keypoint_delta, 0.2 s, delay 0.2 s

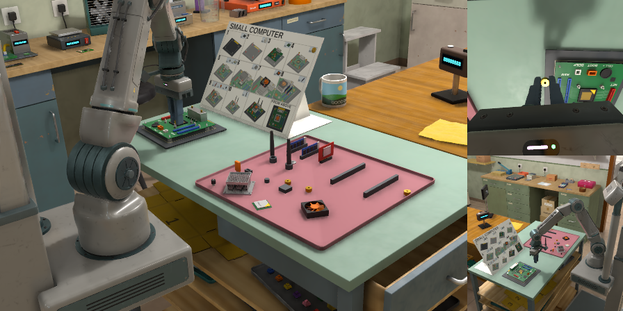R -189 543 1471, 1 100 0, -68 1 74, 13. Base. Camera 626, -2 41 91, 100 6 0

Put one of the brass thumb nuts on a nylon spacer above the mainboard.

R430506582498499522503499481 B500500500
